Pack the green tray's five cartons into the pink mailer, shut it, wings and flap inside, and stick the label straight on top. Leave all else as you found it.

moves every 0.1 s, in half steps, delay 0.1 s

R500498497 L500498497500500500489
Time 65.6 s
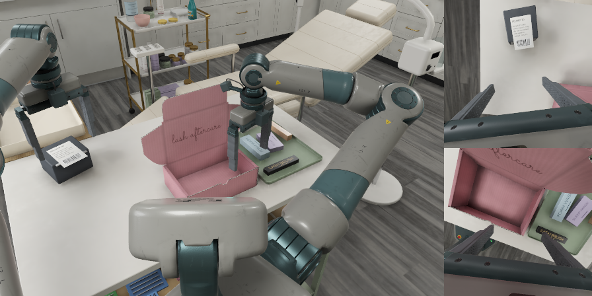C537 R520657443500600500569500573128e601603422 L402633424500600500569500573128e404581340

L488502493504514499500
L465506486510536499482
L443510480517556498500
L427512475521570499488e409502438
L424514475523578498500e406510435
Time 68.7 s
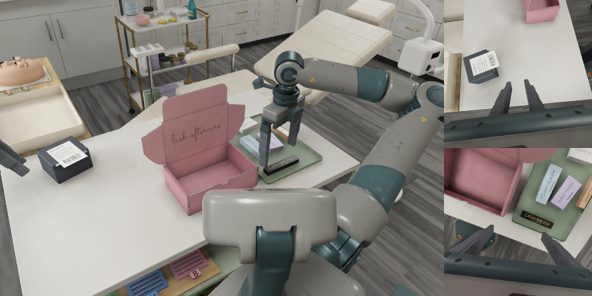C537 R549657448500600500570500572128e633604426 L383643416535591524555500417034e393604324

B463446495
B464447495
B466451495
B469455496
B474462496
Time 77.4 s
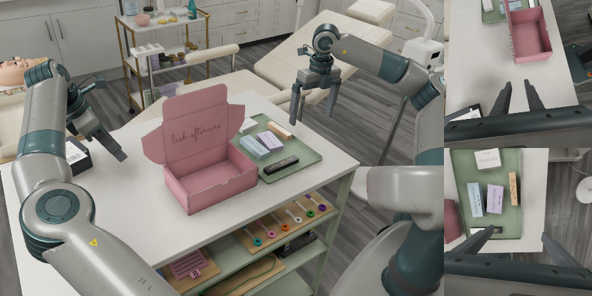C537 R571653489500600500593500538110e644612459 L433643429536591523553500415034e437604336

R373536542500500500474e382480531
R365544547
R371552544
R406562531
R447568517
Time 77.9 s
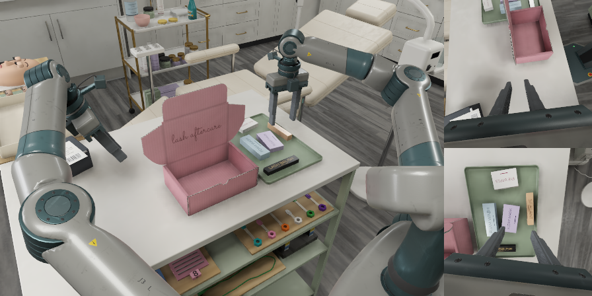C537 R547662498501600499593500538069e621610464 L433643429536591523553500415034e437604336

R479552506
R494528500
hold
hold
hold
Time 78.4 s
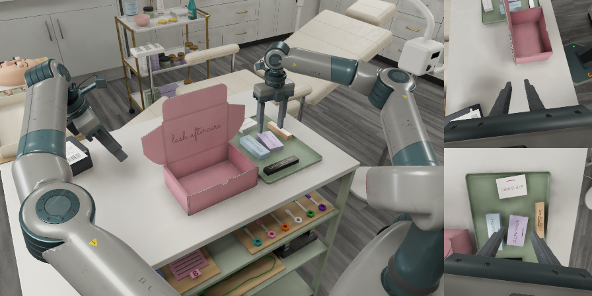C537 R542670499500600500593500538069e620613465 L433643429536591523553500415034e437604336

hold
R500520497
R500540497
R500550497
R500548497
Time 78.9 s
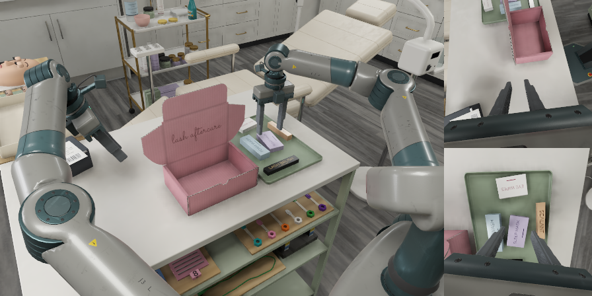C537 R542674499500600500593500538069e620615466 L433643429536591523553500415034e437604336

R502542496e500514503
R502538496
R500526497
hold
hold
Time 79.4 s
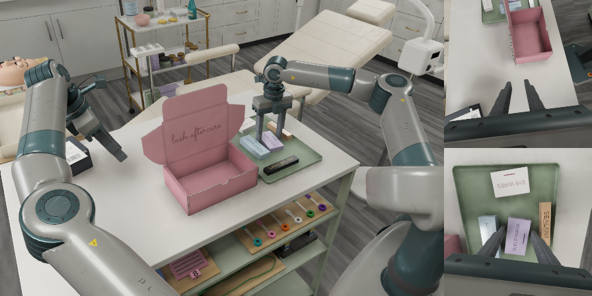C537 R542682499500600500593500538069e621618466 L433643429536591523553500415034e437604336

R500498497500500500480
hold
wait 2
R500496497500500500492
hold
hold
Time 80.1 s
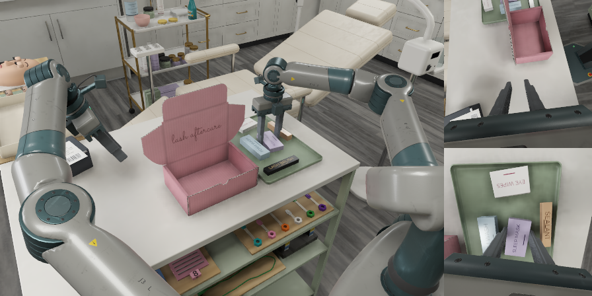C537 R542682499500600499593500538054e621618466 L433643429536591523553500415034e437604336

R500464497
R500430494
R498394486
R493380469
R482396432501496499500e486450488
R470426394501494499500e488456490
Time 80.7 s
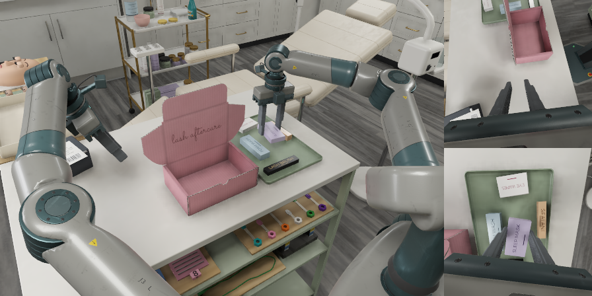C537 R542667497500600500593501538054e620611465 L433643429536591523553500415034e437604336

R455458364500492500500e482466492
R440480354500490500500e465470495
R418492357497490500500
R397496369497490500500
R379498383497490500500
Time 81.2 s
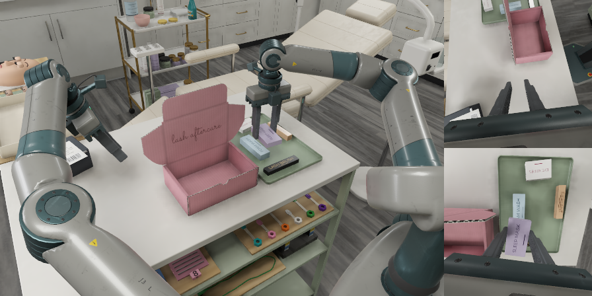C537 R531660471500600501590500543054e613604463 L433643429536591523553500415034e438604336

R366500395499490501500e366474489
R359500405499492501500
R357498409499492501500
R356498410499492501500
R359498413501490501500e351490458
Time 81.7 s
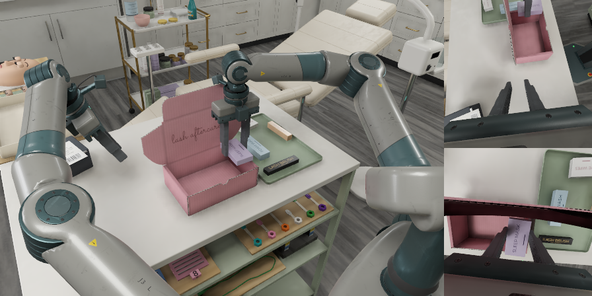C537 R504660451501600500587500549054e585599459 L433643429536591523553500415034e438604336

R371498421501492501500e364492454
R389498431501494501500e384494455
R428498452500496503500
R463500475
hold
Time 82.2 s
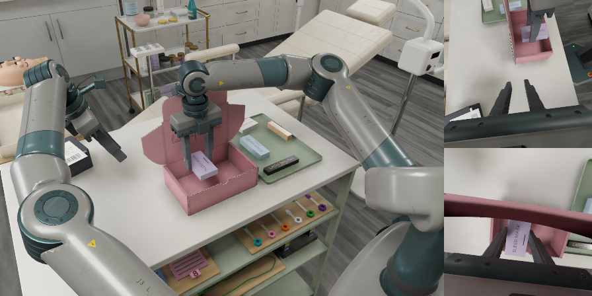C537 R481660437501600500585499553054e565597451 L432643428536591523553500415034e437604336

hold
hold
hold
hold
hold
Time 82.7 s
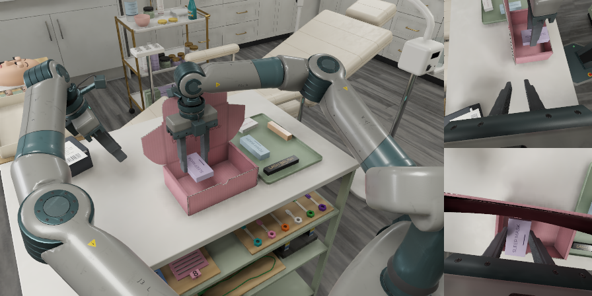C537 R481660437500600500585500553054e565598451 L433643428536591523553500415034e437604336

hold
R503498500
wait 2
R501526499
R501556499
R501580499
R501588499
R504580499
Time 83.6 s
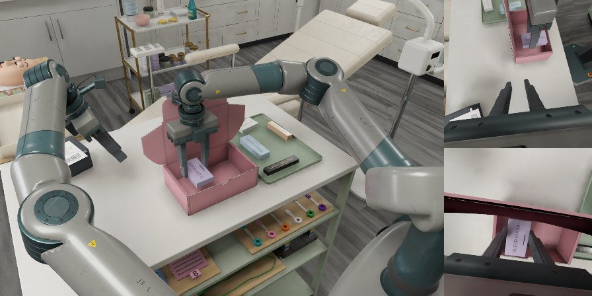C537 R481669437500600500585500553054e564603454 L432643428536591523553500415034e437604336

R503570497
R503554497e493528507
R501542499500500500513e493520504
R501526499
hold
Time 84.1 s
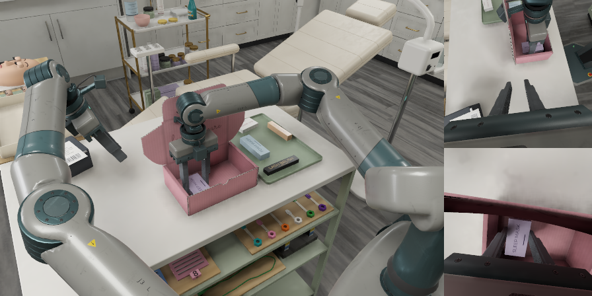C537 R481682437500600500585500553067e564608455 L433643428536591523553500415034e437604335

hold
hold
hold
R501468499
R501438499
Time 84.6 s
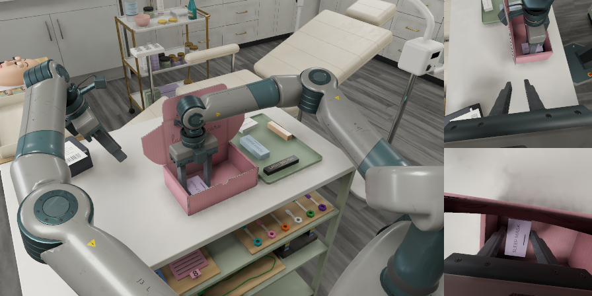C537 R481682437500600500585500553067e564608455 L433643428536591523553500415034e437604335

R501408499
R503396500
R519398512504500502500
R539412530507500504500e544456500
R570440555514500509500e584468517
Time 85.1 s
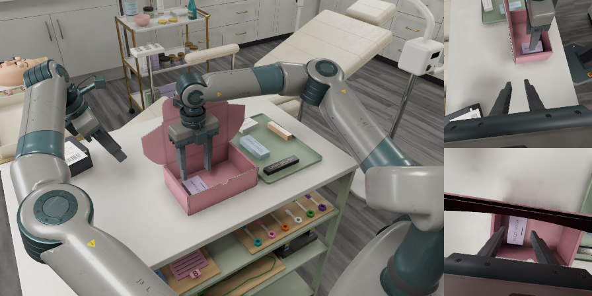C537 R483664439499600501585500553067e567600454 L432643428536591523553500415034e437604335

R597466577519498512500e616484531
R616486592522498512500e639500537
R624494597524498514497e649510536
R624498597524500514497e653518529
R624498597524500514500e655526522
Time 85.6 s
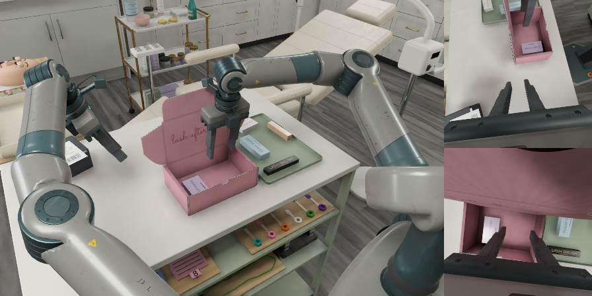C537 R504660457490598516584500554064e595598460 L433643429536591523553500415034e437604336

R626496596524500514500e652532514
R623498596524498514500e653542508
R614506596524498514500e644550502
R600518592522500512500e625556498
R563534576515500508500e579548500
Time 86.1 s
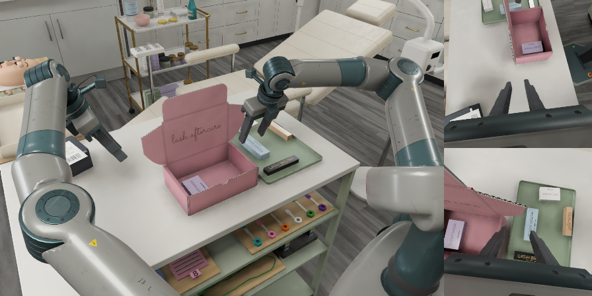C537 R526660475480593529584501555064e621604462 L433643429536591523553500415034e437604336

R526546555e534536504
R503538530
R497522514
hold
hold
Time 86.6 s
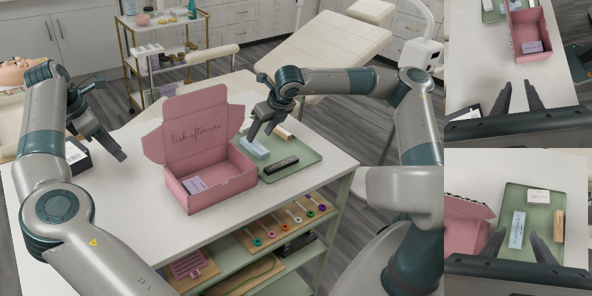C537 R531667485478591534584500555064e631611463 L433643429536591523553500415034e437604336

hold
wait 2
R499498496
R497496494
hold
hold
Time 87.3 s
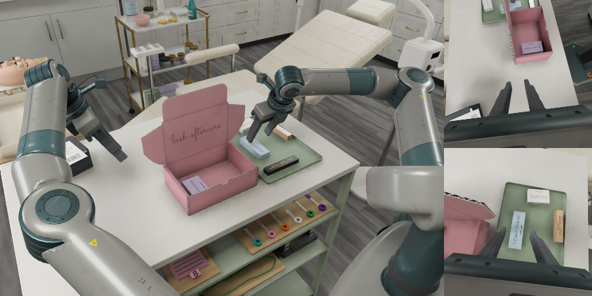C537 R530667484478591534584500555064e630611463 L433643429536591523553500415034e437604336

hold
hold
R494518505
R490536512500502500500
R491550514
R493548510
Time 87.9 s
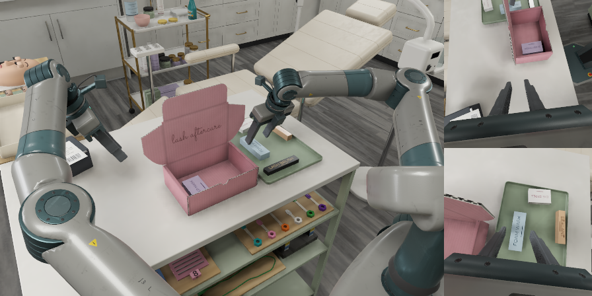C537 R529672486478591534584500554064e629613464 L433643429536591523553500415034e437604336

R497546503
R499540499
R500530497
hold
hold
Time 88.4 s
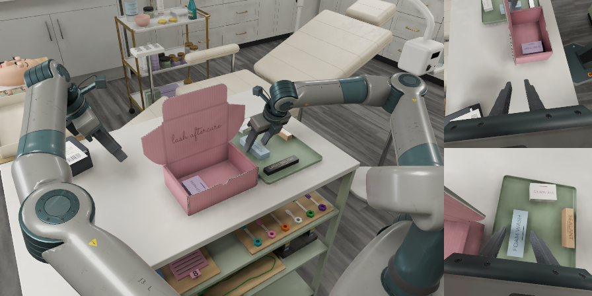C537 R529680487478591534584500554064e629616465 L433643429536591523553500415034e437604336

R500498497500500500469
hold
hold
hold
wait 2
R502464496500500500490
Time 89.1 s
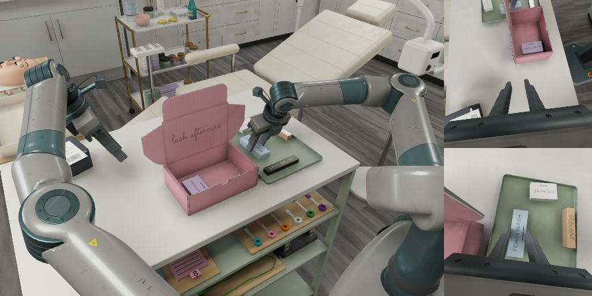C537 R529680487478592534584500554039e629616465 L433643429536591523553500415034e437604336

R505430490
R514396474e507458488
R523382451e513448482
R531396416e518450481
R526424385e509454483
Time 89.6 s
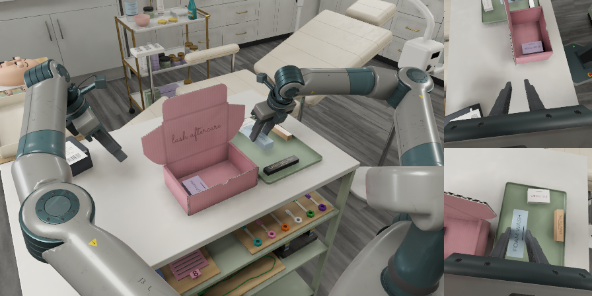C537 R532662481478591534584500554038e631609462 L433643429536591523553500415034e437604336

R487456375
R438480378
R390492392
R366500406e340448499
R370500422500500500500
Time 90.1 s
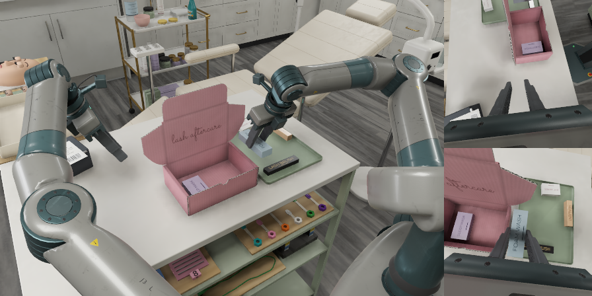C537 R520657458479592534584499554038e615599461 L433643429536591523553500415034e438604336

R389498437
R428498458
R463498478500500503500
hold
hold
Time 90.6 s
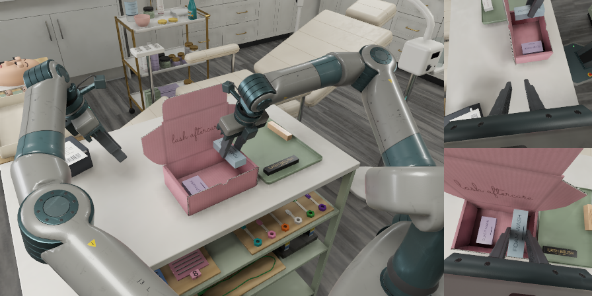C537 R505657450479591534585500553038e599595459 L433643429536591523553500415034e437604336

hold
hold
R500526500
R497556503
R497580506
R496588507e484542515
